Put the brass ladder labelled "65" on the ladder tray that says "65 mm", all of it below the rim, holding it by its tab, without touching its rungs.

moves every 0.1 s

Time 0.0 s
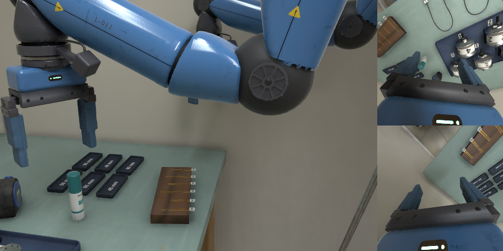C519 R511562475500600500427500431094e583513442 L451556373500600500427500431094e524523354

L500500500500500500488
L504500503500498500500
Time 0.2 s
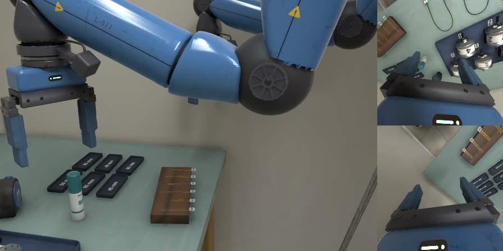C519 R511562475500600500427500431094e583513442 L451556374500600500427500431094e524523354

L509500508501496501476
L517502516502493502500
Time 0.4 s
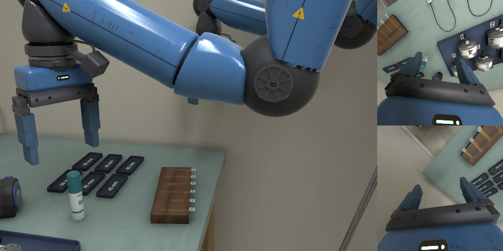C519 R511562475500600500427500431094e583513442 L453557376499600501430500428079e526523354

L525503524502489502472
L532504529503485503500
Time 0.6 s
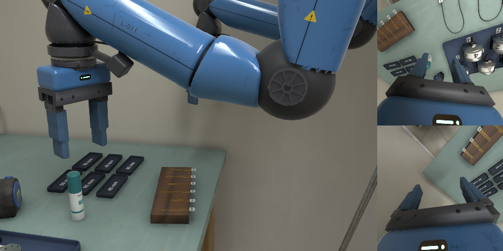C519 R511562475500600500427500431094e583513442 L457557380498600502435500424058e530524354

L535505532503484504487
L536506533503484504500
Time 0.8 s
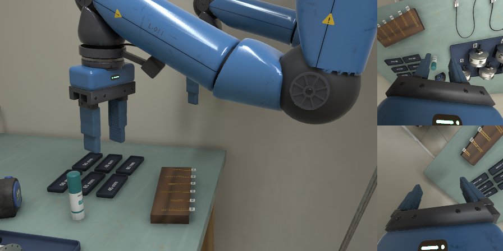C519 R511562475500600500427500431094e583513442 L467559389493600503448499415045e537525353

L535507533503484504488
L535509533503484504500
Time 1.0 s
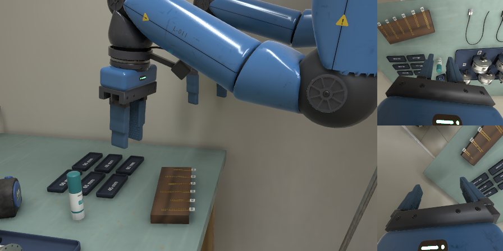C519 R511562475500600500427500431094e583513442 L475560397489599504459499409033e542526351

L535510532502484503488
L535512532502484503500
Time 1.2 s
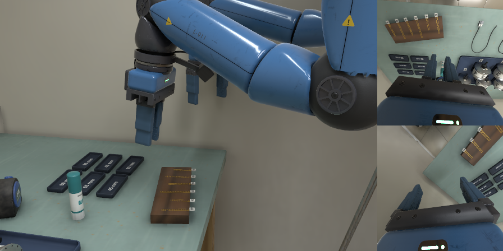C519 R511562475500600500427500431094e583513442 L482563404486599504471499404021e546526349

L534514532502484504500
L533518530502485504500
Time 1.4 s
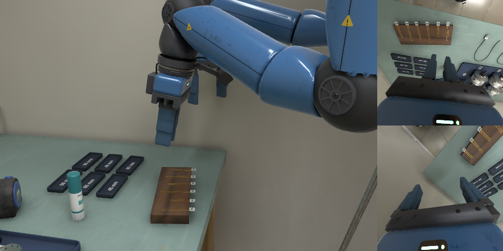C519 R511562475500600500427500431094e583513442 L488565409483599503480499402021e547526348

L532522529501486504500
L527525524501488503500
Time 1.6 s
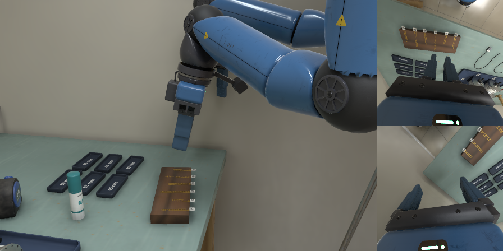C519 R511562475500600500427500431094e583513442 L495570416480598501490499400021e547526347

L519526517501491502500
L510522510501495501500
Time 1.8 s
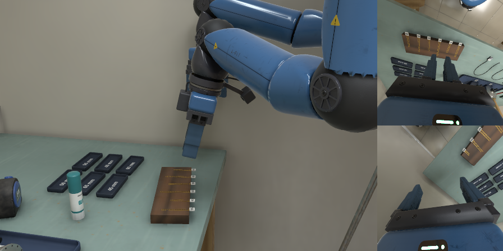C519 R511562475500600500427500431094e583513442 L499576420478597500498500400021e547526348

L504516504
L501509501
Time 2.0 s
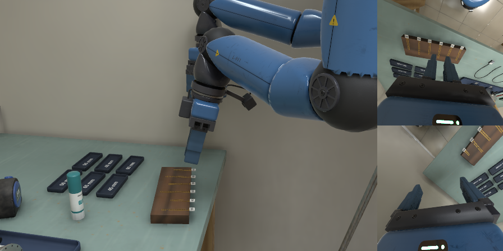C519 R511562475500600500427500431094e583513442 L500580421477597500499500400021e547526348

L501503500
hold
hold
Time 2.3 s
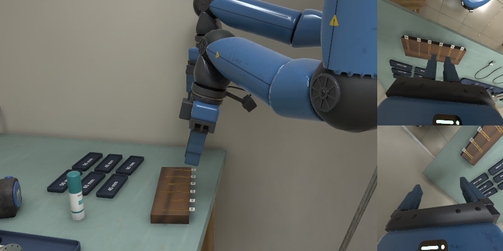C519 R511562475500600500427500431094e583513442 L501580421478597500499500400021e547526348

hold
R500502500 L500503500
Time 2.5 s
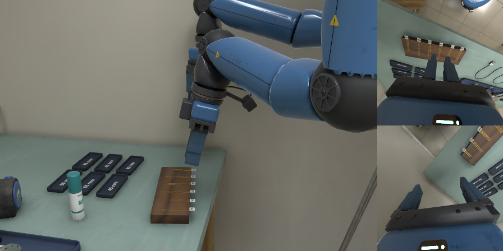C519 R511562475500600500427500431094e583513442 L501580421478597500499500400021e547526348

R500509500e500509500 L500510500e500509501
R500517500e500518500 L500517500e500518501
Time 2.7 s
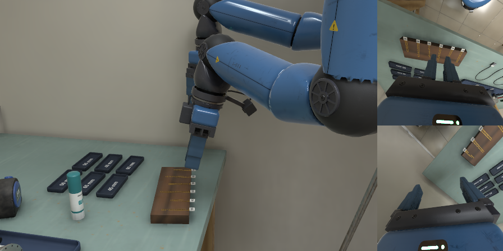C519 R511565475500600500427500431094e583515442 L501584421478597500499500400021e547527348

R500521500e500522500 L500520500e500522501
R500518500e500521500 L500518500e500521501
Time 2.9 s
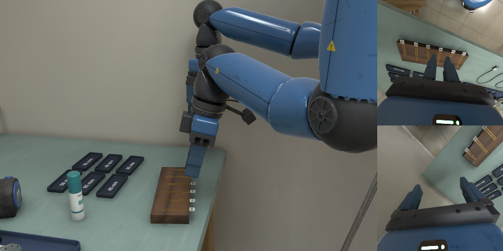C519 R511569475500600500427500431094e583520442 L501588421478597500499500400021e547532348

R500512500e500515500 L500512500e500515501
hold
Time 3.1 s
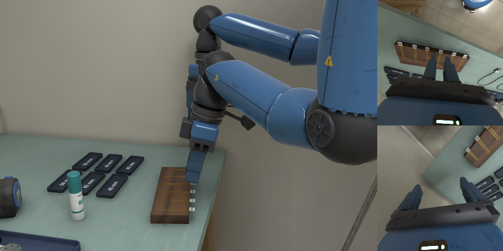C519 R511571475500600500427500431094e583523442 L501590421478597500499500400021e547536348

hold
hold
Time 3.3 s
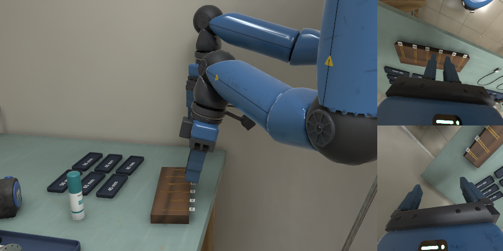C519 R511571475500600500427500431094e583523442 L501590421478597500499500400021e547536348

hold
hold
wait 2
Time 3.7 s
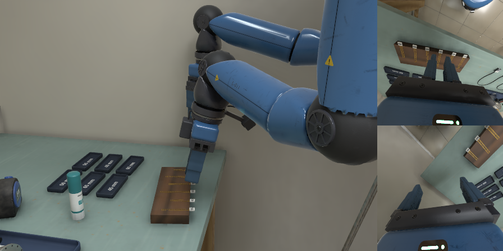C519 R511571475500600500427500431094e583523442 L501590421478597500499500400021e547536348

L500500500
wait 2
L499504500
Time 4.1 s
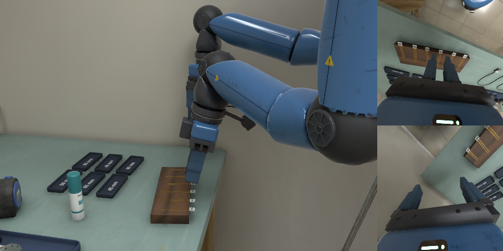C519 R511571475500600500427500431094e583523442 L501590421478597500499500400021e547536348

L498508500
L497511500
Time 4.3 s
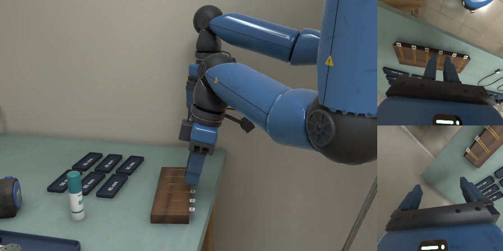C519 R511571475500600500427500431094e583523442 L500592421478597500499500400021e547536348

L497512499500499500500
L498511499
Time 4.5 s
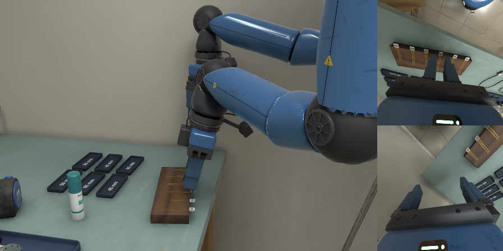C519 R511571475500600500427500431094e583523442 L499595421478597500500500400021e546536348

L499509500500500500500
L500506500
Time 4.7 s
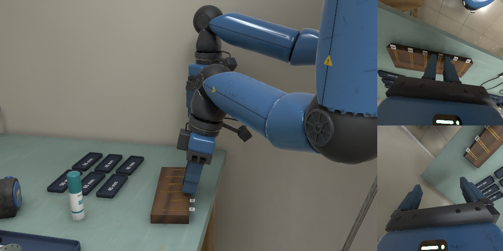C519 R511571475500600500427500431094e583523442 L499597421478597500500500400021e546536349

L500504500
hold
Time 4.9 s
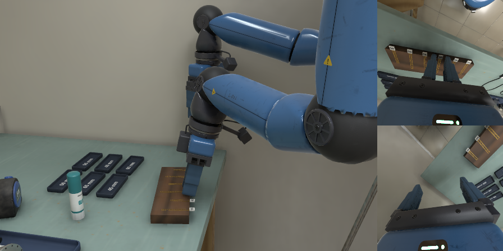C519 R511571475500600500427500431094e583523442 L499598421478597500500500400021e546536349

hold
L501499500500500500495
hold
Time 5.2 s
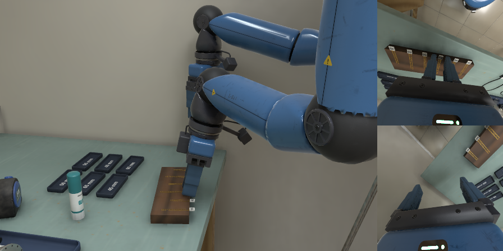C519 R511571475500600500427500431094e583523442 L499598421478597500500500400021e546536349

L500500500
hold
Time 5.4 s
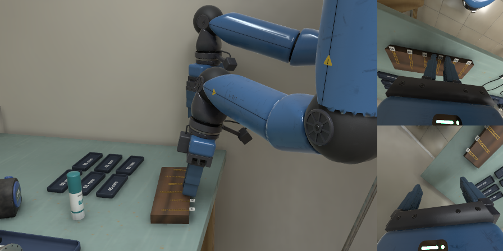C519 R511571475500600500427500431094e583523442 L499598421478597500500500400021e546536349

hold
L500500500500500500495
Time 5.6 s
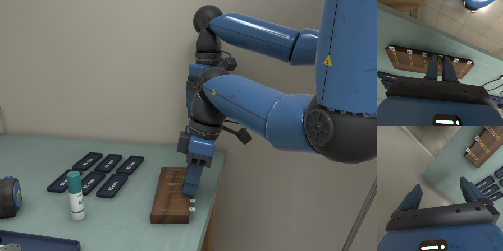C519 R511571475500600500427500431094e583523442 L499598421478597500500500400016e546536349

hold
L500500500500500500497
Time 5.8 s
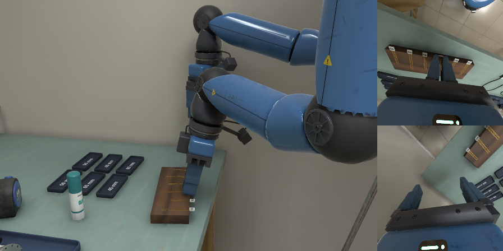C519 R511571475500600500427500431094e583523442 L499598421478597500500500400011e546536349

hold
hold
L501499499
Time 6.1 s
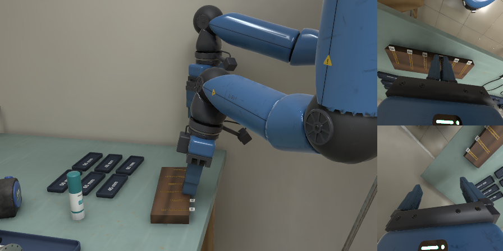C519 R511571475500600500427500431094e583523442 L499598421478597500500500400010e546536349

L501497499500500500497
L500495500
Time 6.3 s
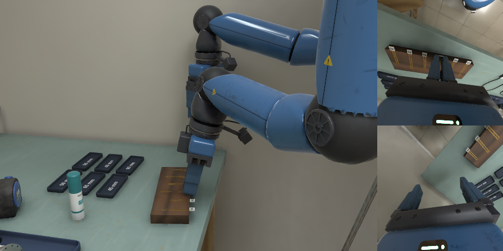C519 R511571475500600500427500431094e583523442 L499598421478597500500500400009e546536348

L500491500
L500488500
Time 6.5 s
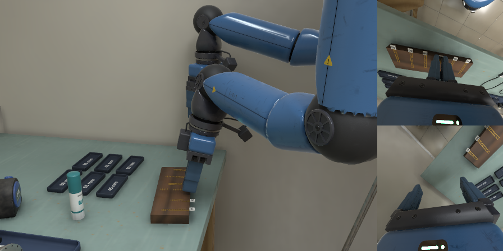C519 R511571475500600500427500431094e583523442 L499596421478597500500500400009e546536348

L500488500
L500489500
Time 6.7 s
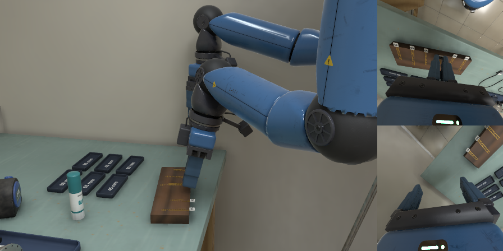C519 R511571475500600500427500431094e583523442 L499593421478597500500500400009e546536348

L500494500
L500498500
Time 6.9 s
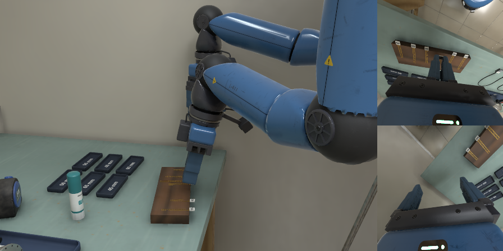C519 R511571475500600500427500431094e583523442 L499592421478597500500500400009e546536348

hold
hold
L495498501500504500500
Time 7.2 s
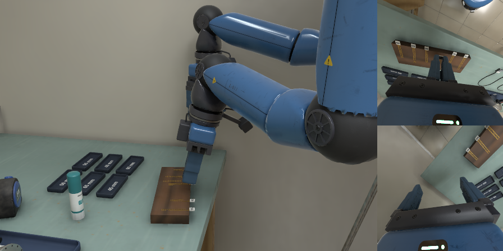C519 R511571475500600500427500431094e583523442 L499592421478597500500500400009e546536348

L490496503500508500500
L484496504500513500500
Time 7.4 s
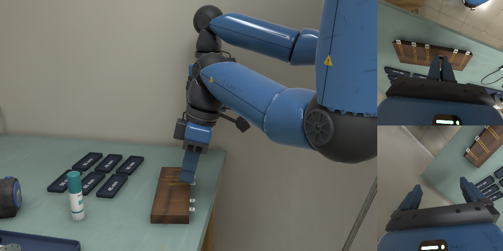C519 R511571475500600500427500431094e583523442 L497591421478597501494500400009e546536349

L479496505500517500500
L477496505500518500500
